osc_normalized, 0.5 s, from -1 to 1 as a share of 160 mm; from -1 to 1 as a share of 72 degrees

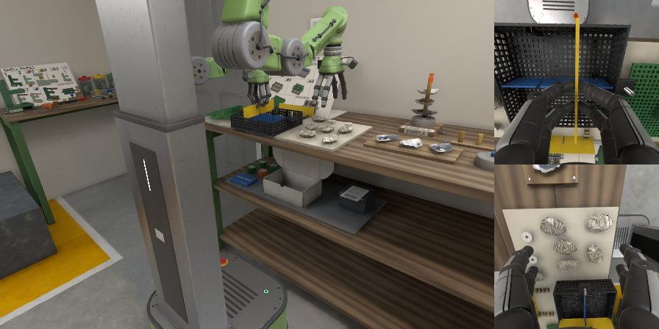R 475 -177 950, 0 0 -100, -100 0 0, 126, tips 18 -74 147, 18 74 147, -18 74 147, -18 -74 147. L 449 144 902, 0 0 -100, -1 100 0, 0, tips 18 6 146, 18 -7 146, -18 -7 146, -18 6 146. Base. Camera -502 -716 1180, 65 65 -40, 69 -72 -6

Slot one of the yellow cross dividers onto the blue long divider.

[0.000, 0.000, 0.000, 0.000, 0.000, 0.000, -1.00, 0.000, 0.000, 0.000, 0.000, 0.000, 0.000, 0.000, 0.000, 0.000, 0.000, 0.000, 0.000, -0.003, 0.001, -0.072, 0.000, 0.000, 0.000, 1.00, 0.000, 0.000, 0.000, 0.000, 0.000, 0.000, 0.000, 0.000, 0.000, 0.000, 0.000, 0.000, 0.000, 0.000, 0.000]
